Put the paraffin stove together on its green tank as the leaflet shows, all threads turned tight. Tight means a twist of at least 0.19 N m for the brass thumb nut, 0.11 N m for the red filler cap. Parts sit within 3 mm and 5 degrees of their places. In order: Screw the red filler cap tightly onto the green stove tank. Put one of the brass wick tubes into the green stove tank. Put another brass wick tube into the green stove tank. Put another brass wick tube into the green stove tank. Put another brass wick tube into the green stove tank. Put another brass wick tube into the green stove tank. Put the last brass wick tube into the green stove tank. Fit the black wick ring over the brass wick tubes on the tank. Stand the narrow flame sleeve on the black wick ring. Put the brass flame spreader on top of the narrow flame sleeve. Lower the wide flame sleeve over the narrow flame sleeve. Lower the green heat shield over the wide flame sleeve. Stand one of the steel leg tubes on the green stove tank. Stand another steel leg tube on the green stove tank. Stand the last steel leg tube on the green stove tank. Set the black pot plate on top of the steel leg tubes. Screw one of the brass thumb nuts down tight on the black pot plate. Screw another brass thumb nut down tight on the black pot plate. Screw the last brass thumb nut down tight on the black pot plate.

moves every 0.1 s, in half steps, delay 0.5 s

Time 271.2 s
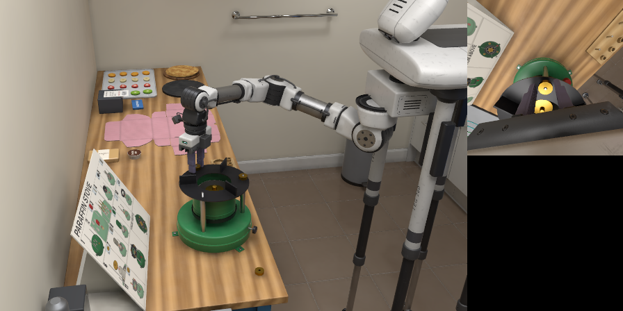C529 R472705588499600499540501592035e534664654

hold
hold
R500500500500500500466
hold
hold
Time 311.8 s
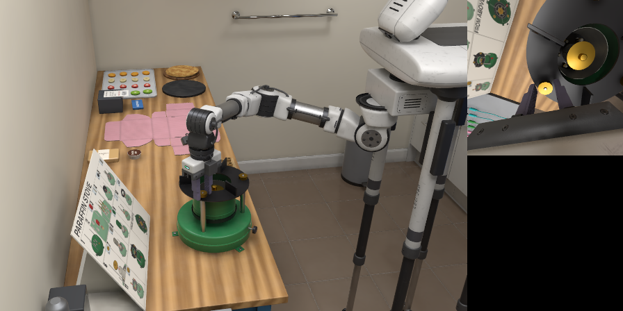C529 R480704550499600499548501588035e524664629

R500500500500424500500
R500500500500468500500
hold
hold
R500500500500500500466
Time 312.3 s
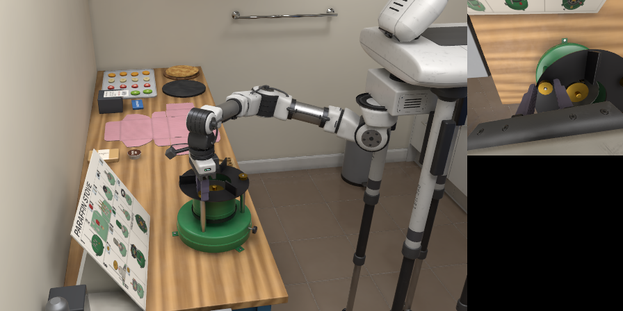C529 R480704550500600499448501585035e524664629

hold
hold
hold
R500500500500508500500
R500500500500548500500
R500500500500592500500
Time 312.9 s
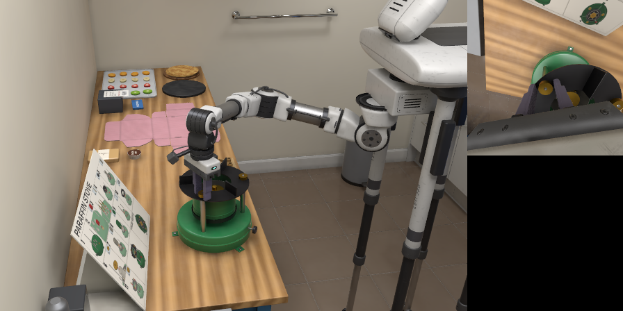C529 R480704550500600499436500577034e524665629

R502500500500616500500
R502500500500622500500
R502500500500622500500
R502500498500624500500
R502500498500622500500
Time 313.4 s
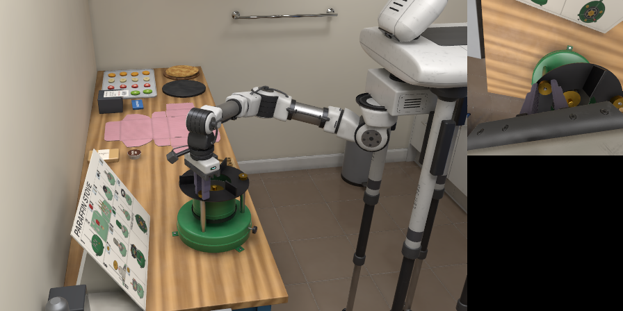C529 R480704551499600499453501588025e524664629

R502500498500622500500
R500500498500622500500
R500500498500624500500
R500500498500624500500
R500500498500622500500
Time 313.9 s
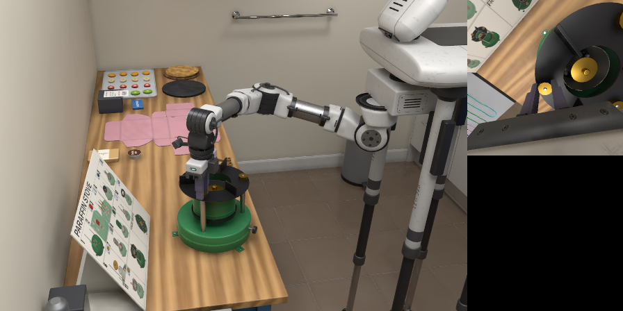C529 R480704551499600499553501585025e525661629

R500500498500622500500
R500500496498622500500
R500500496498624500500e508474497
R498500498498624500500
R498500498500622500500
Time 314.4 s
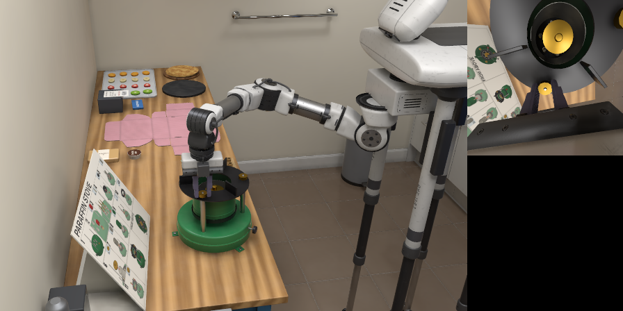C529 R480705551499600499600501495025e526657629

R498500498500622500500
R498500498500622500500e502494498
R498500498500624500500e498504500
R498500498500624500500
R498500498500624500500e502496500
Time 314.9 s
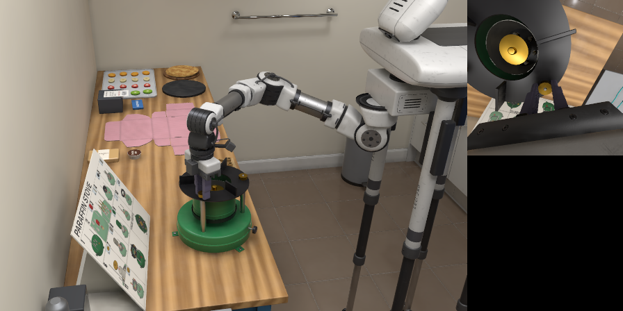C529 R481705551499600499554500416025e528652629

R498500500500622500500e500502500
R498500500500622500500
R498500500500622500500
R498500500500616500500
R498500500500576500500
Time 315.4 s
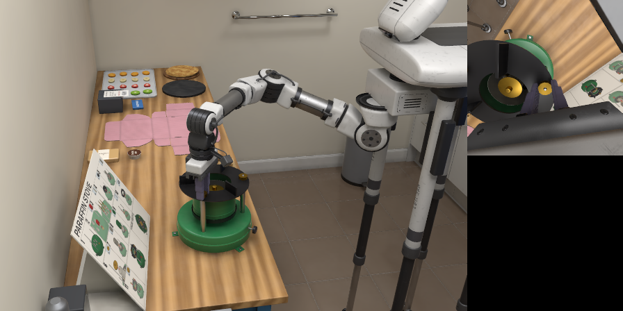C529 R481705550499600499453499412025e528650629

R498500500500532500500
hold
hold
R500500500500500500510
hold
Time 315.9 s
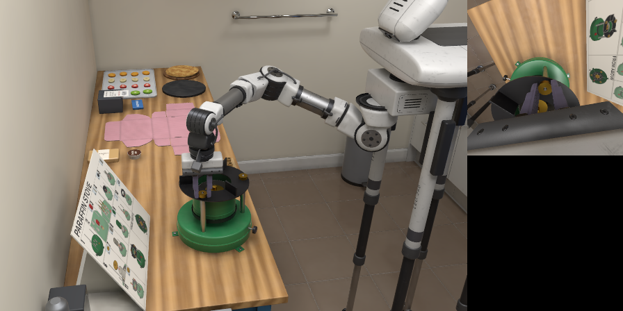C529 R480705550499600499400499504025e529646628

hold
hold
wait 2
R500500500500492500500
R500500500500456500500
R500500500500416500500
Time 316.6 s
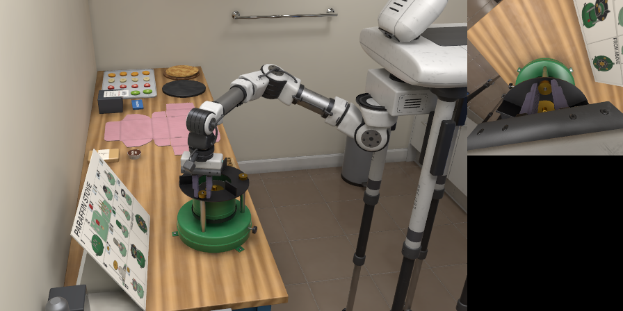C529 R480705550499600499400499510031e530646628

R500500500500392500500
R500500500500386502500
R500500500500386500500
R500500500500386500500
R500502500500386500500
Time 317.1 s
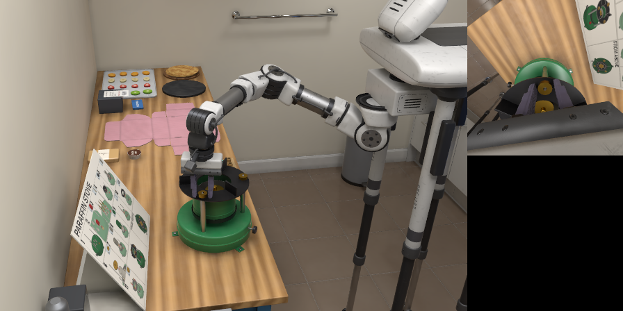C529 R480705550499600499400499491035e529648628

R500502500500386502500
R500500500500386500500
R500500500500386500500
R500500500500386500500
R500500500500386500500
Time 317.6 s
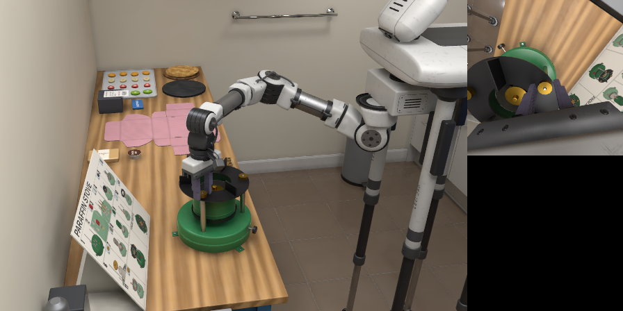C529 R480705550499600499451499413035e527653629

R500500500500386500500
R502500500500386500500
R500502500500386500500
R500500500500394500500
R500500500500430500500
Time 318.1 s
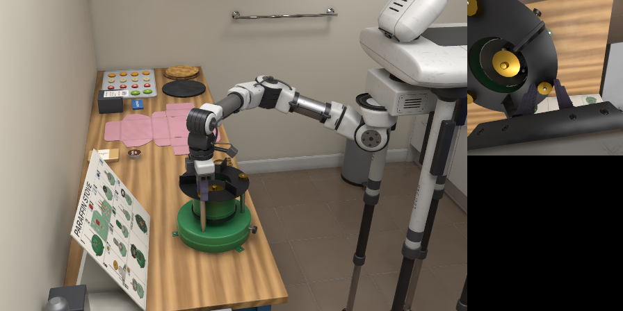C529 R480705551499600499546499411035e526657629

hold
hold
R500500500500500500500
hold
hold
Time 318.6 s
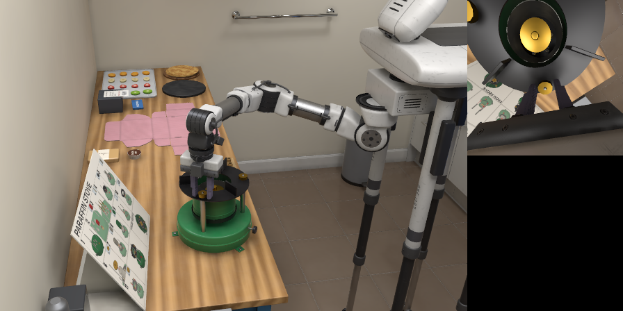C529 R480705550500600499597500478035e525660629

R500500500500500500466
hold
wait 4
R500500500500526500500e498504498
R500500500500574500500
R500500498500612500500
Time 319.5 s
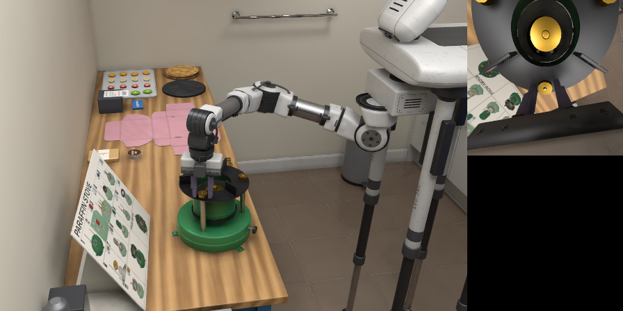C529 R480705551500600499600500491025e525660629

R500500500500626500500
R500500500500628500500
R500500500500628500500
R500500498500628500500
R500500498500628500500
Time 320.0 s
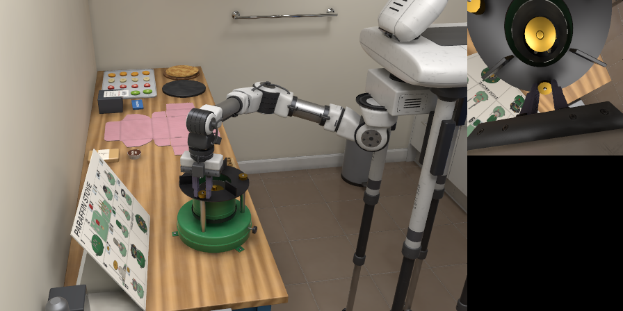C529 R480705551500600499592500460025e525659629

R500500498500628500500
R500500498500628500500
R500500498500628500500
R500500498500628500500
R500500498500628500500
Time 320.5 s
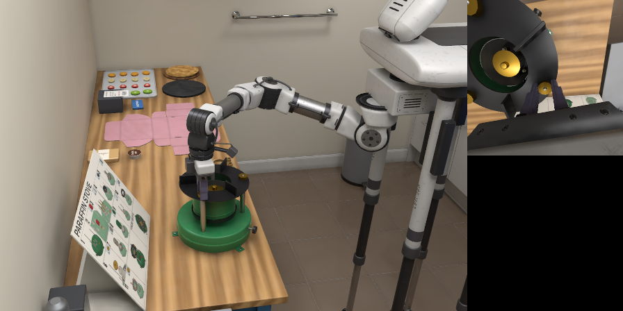C529 R480705551499600499506499400025e527655629

R500500498500628500500
R500500498500602500500
R500500498500556500500e502496500
hold
hold
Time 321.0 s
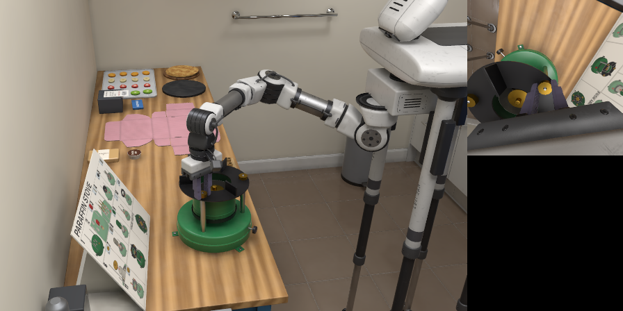C529 R480705551499600499414499449025e528649628

hold
R498500500500502500535
hold
hold
R500500500
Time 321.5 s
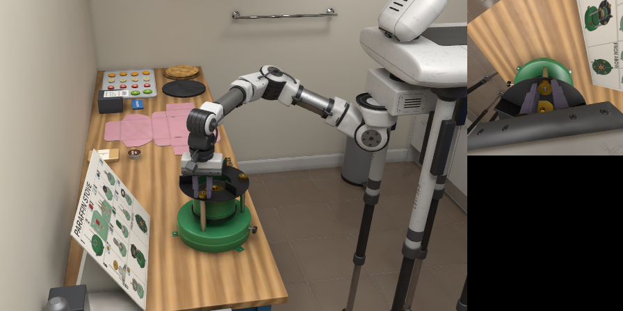C529 R480705550499600499400499504025e529647628

hold
hold
R500486500
R500464500
R504438502
R512420503e508484503
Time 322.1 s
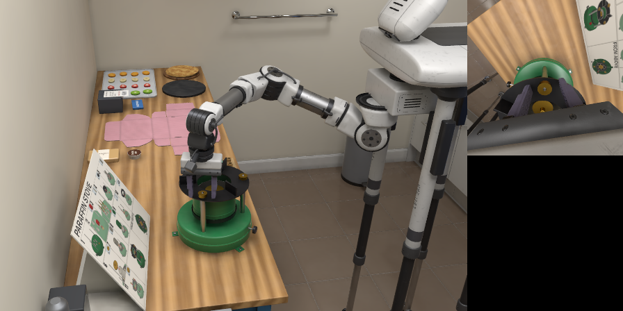C529 R480705550499600499400499504060e529647628

R531418507e512484515
R553430510e519476528
R574448514e527466539
R582462517500500500500e529468545
R574472516e527474539
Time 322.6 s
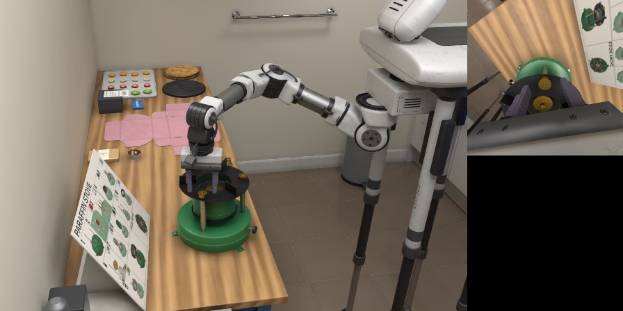C529 R481697551499600499400499504060e531643627

R555482510e515490528
R535490506e504504516
Re499508508
R504500502
hold
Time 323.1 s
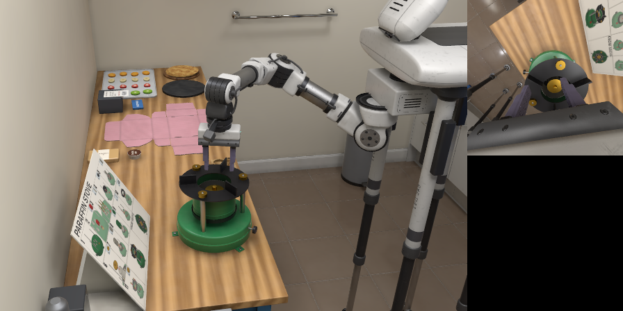C529 R496682554498600499400498504060e536637636

hold
hold
hold
hold
hold
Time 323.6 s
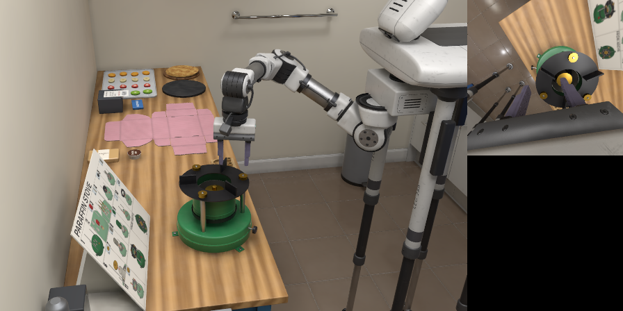C529 R503680555499600499400499505060e537637639

hold
hold
hold
hold
hold
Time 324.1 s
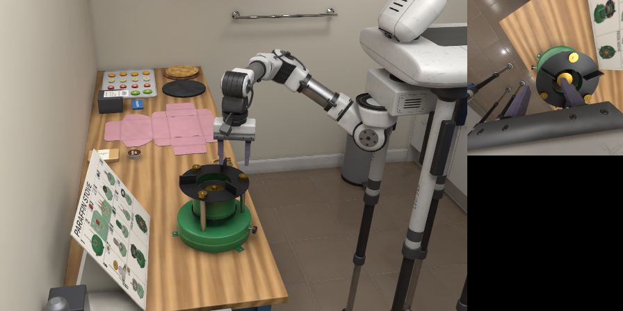C529 R503680555499600499400499505060e537637638

hold
hold
hold
hold
hold
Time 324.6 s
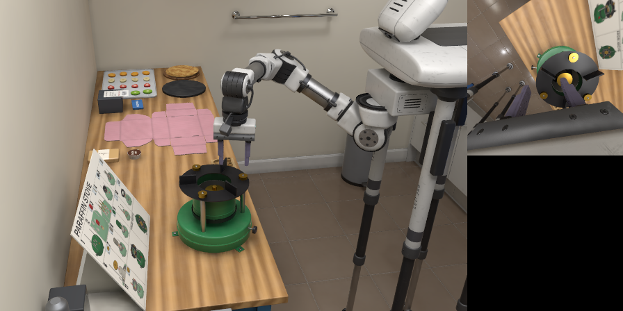C529 R503680555499600499400499505060e537637638

done
